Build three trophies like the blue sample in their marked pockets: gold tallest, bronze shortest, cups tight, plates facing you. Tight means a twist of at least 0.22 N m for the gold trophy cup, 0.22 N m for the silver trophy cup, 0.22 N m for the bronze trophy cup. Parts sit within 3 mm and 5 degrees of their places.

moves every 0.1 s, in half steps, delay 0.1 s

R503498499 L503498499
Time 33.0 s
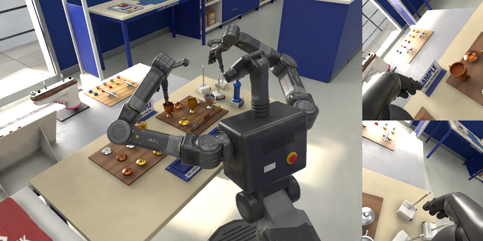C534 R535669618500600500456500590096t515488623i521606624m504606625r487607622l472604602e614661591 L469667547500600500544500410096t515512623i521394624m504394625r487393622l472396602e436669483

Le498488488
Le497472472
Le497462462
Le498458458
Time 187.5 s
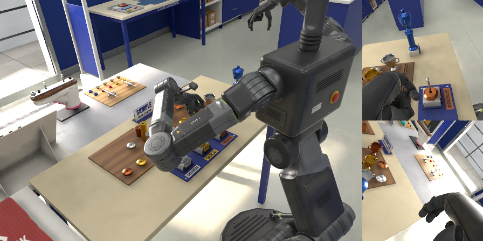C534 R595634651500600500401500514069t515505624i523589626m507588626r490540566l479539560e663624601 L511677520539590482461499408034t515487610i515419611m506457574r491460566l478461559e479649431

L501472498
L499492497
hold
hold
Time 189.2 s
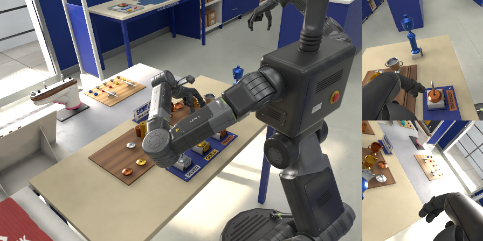C534 R595634651500600500401500514069t515505624i523589626m507588626r490540566l479539560e663624601 L507673522537591482459499409085t515504624i524405627m506404625r491460566l478461560e477648434

L402526532509512519500t500495500i500506499m500512500
L394528533511512520500i500510500m500512500
L393528532511512520500t500498498i500511500m500505500
L393528532511512520500t500492499i500509500m500505500
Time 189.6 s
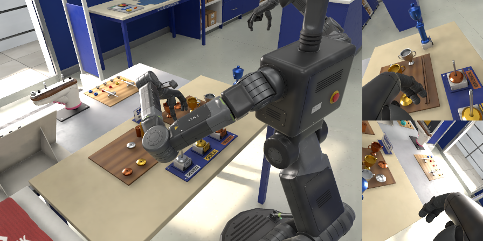C534 R595634651500600500401500514069t515505624i523589626m507588626r490540566l479539560e663624601 L486679529524596486452499412065t515496625i524415626m506418625r491460566l478461560e476650441

L392528534511512520500t500490500
L392530534512512518500t500499500i500501500m500502500
L393530532512514518500t500495500i500504499m500504499r500499498l501500499
L393528532514512519500t500497500i500501500m500501500r499500500l501500500
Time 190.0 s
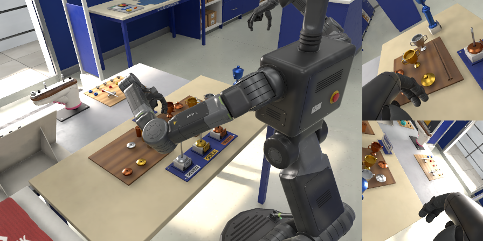C534 R595634651500600501401500514069t515505624i523589626m507588626r490540566l479539560e663624601 L463686537511599493445500417054t515490625i524421626m506421625r491460566l478461560e475651453

L408530528512510518500t500497500i500501500m500501500
L435532520509508515500t500493500i500502500m500502500r500500499l500500499
L463528510t500498500i500499500m500499500r500500501l500500501
L484514502
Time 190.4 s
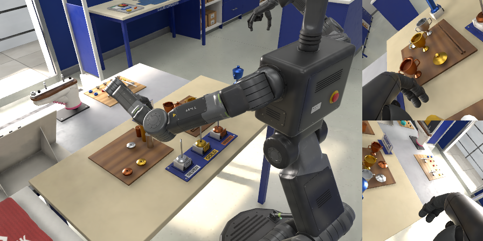C534 R595634651500600500401500514069t515505624i523589626m507588626r490540566l479539560e663624601 L446693543501600499439500421045t515484625i524424625m506424625r490460565l479461559e475649465

L496502498501500503500r500500501l500500501
Lt500501500
hold
L503508499t500496500i500504500m500504500
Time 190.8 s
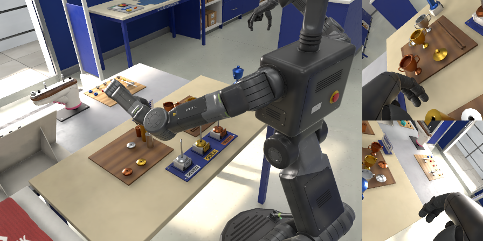C534 R595634651500600500401500514069t515505624i523589626m507588626r490540566l479539560e663624601 L444694543500600500439500421048t515484625i524422625m506422625r490460566l479461560e475649467

L502526501t500495500i500503500m500502500l500500499
L502538501t500498500i500501500
L500538500t500497500i500502500m500501500
L501528498t501493498i500505499m500504499r500500498l501500499
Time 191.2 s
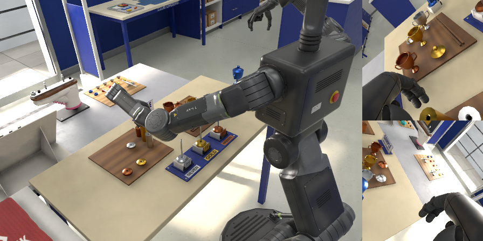C534 R595634651500600500401500514069t515505624i523589626m507588626r490540566l479539560e663624601 L444700543500600500439500421042t515481625i524424625m506424625r490460566l478461559e476651468

L503516499t500496500i500505500m500504500r500499500l501500500
L501506498t500493500i500508500m500508500r500500501
L501500498t500491501i500511501m500511501r500500501l500500501
Lt500490500i500510500m500511500
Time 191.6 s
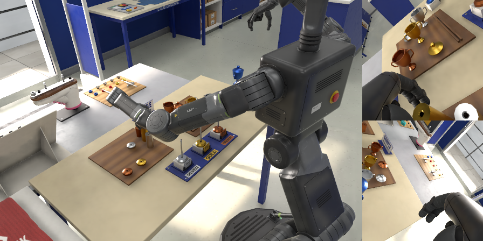C534 R595634651500600500401500514069t515505624i523589626m507588626r490540566l479539560e663624601 L444703543500600500439500421029t515475624i524431626m506431625r490460566l479461559e477652469

Lt501496499i499501499m500499499r500500499
Lt501488496i498502498m500499498r500500497l500500498
Lm500500498l501500497
Lt501490497i499506498r500500497
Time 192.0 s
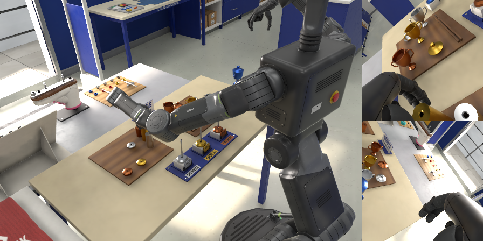C534 R595634651500600500401500514069t515505624i523589626m507588626r490540566l479539560e663624601 L444703543500600500439500421027t515473624i524431626m506432625r490460564l479461559e477652469

L501486498t501489497i499511497m500508498r500500497l501499497
L501464498r500500497
L502438496i499510498m500507498r500500497l500500498
L509416495t501487497i499508498m500505498r500500497l500500498e483472484
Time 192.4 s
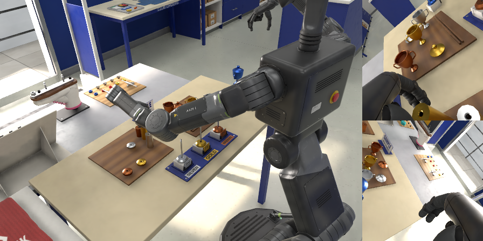C534 R595634651500600500401500514069t515505624i523589626m507588626r490540566l479539560e663624601 L444699543500600500439500421026t515473624i524433625m506433625r490460561l479460555e476651468

L518406493e484470476
L536406487m500504499r500499497l500499498e487478468
L556416481m500505499l500499498e491486455
L580432471
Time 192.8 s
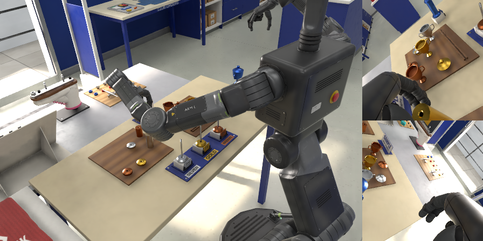C534 R595634651500600500401500514069t515505624i523589626m507588626r490540566l479539560e663624601 L449680542499600500439499421026t515473624i524433625m506433625r490459558l479460553e473646463

L597444466t502485496i499509498m500506498r499499499l500499499
L605454462t502483496i499510498m499507498l500499499
L607460463t502482495m499507497r499498499
L609462464
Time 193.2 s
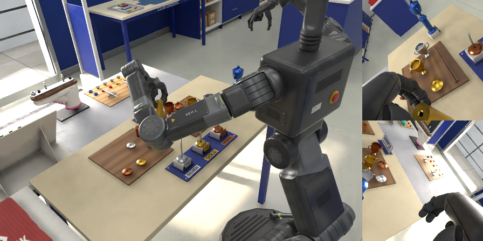C534 R595634651500600500401500514069t515505624i523589626m507588626r490540566l479539560e663624601 L469670535499600500439499421025t515473624i525433626m506433625r490458556l478458551e473645450

L611462465i498510497
L612462463
L612462463
L607464463
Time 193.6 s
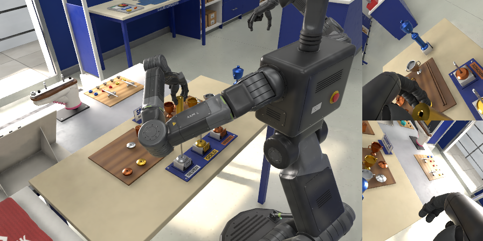C534 R595634651500600500401500514069t515505624i523589626m507588626r490540566l479539560e663624601 L492662527499600500439499421025t515473624i524433626m506433625r490457556l478458551e474644440

L594472468
L569492475
L541504485
Lt502485496m501506498
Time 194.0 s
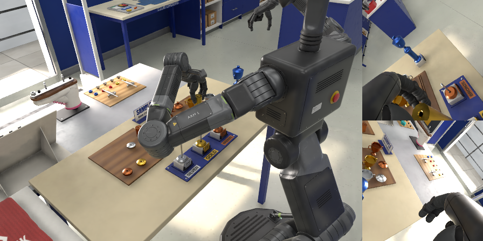C534 R595634651500600500401500514069t515505624i523589626m507588626r490540566l479539560e663624601 L509658521499600499439499421025t515473624i524433625m506433625r490457556l478458551e474642437

L503500497t502488497i498508498m501504499
hold
hold
L501500498498500499500i499508498
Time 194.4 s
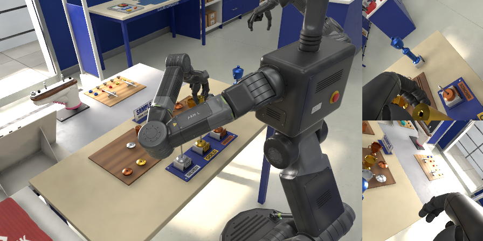C534 R595634651500600500401500514069t515505624i523589626m507588626r490540566l479539560e663624601 L510659521500600499439500421026t516473624i524433626m506433625r490457556l478458551e474642436

L499502497497500497500
L498506499495500496500
L498508499
L501510498
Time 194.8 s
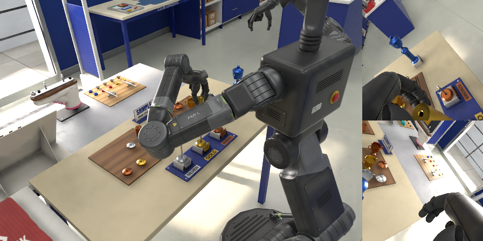C534 R595634651500600500401500514069t515505624i523589626m507588626r490540566l479539560e663624601 L510660521502600497439499421025t516473624i524433626m506433625r490457556l478458551e474642437

L502510496
L502510496
L501506498
L501502498
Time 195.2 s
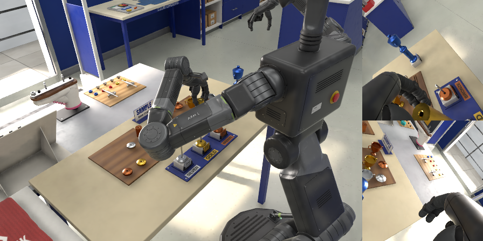C534 R595634651500600500401500514069t515505624i523589626m507588626r490540566l479539560e663624601 L510662521502600497439499421025t516473624i524433626m506433625r490457556l478458551e474643436

hold
hold
L499520497
L499544497
L501560498
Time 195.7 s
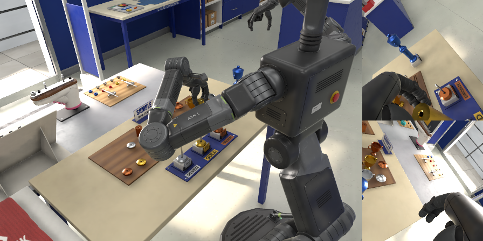C534 R595634651500600500401500514069t515505624i523589626m507588626r490540566l479539560e663624601 L510664521502600497439499421025t516473624i524433626m506433625r490457556l478458551e475644436

L501562498
L501564498
L499562497t501487497
L501560498t501485496i498509497m500506498
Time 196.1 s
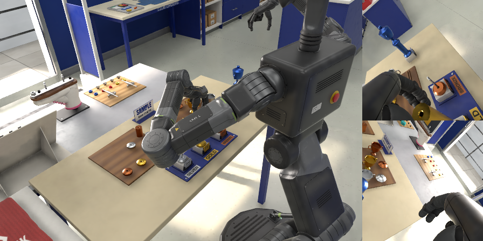C534 R595634651500600500401500514069t515505624i523589626m507588626r490540566l479539560e663624601 L510677521502600497439499421025t516473624i524433626m506433625r490457556l478458551e477647432

L501558498
L501544498
L501532498t501488498i499507499m500504499
L501516498t500496500i500502500m500501500
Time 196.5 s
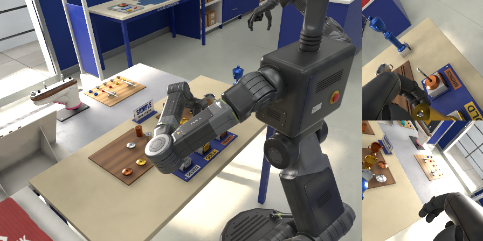C534 R595634651500600500401500514069t515505624i523589626m507588626r490540566l479539560e663624601 L510689521502600497439499421025t515473624i524433625m506433625r490457556l478458551e480650430

L501506498t500501500i500499500m500499500
Li500499500m500499500
Lt500502500i500498500m500498500
Lt500502500i500498500m500497500
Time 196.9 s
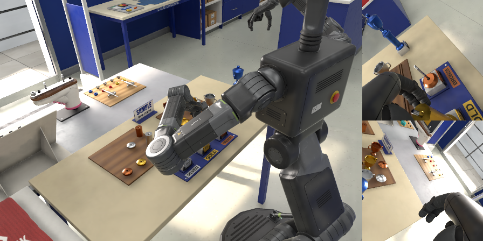C534 R595634651500600500401500514069t515505624i523589626m507588626r490540566l479539560e663624601 L510692521502600497439499421029t515475625i524431626m506432625r490457556l478458551e480651429

Lt500505500i500494500m500494500r500501501l500501501
Lt500505500m500494500r500501502
Lr500502506l501502505
Lr500501504l501501503
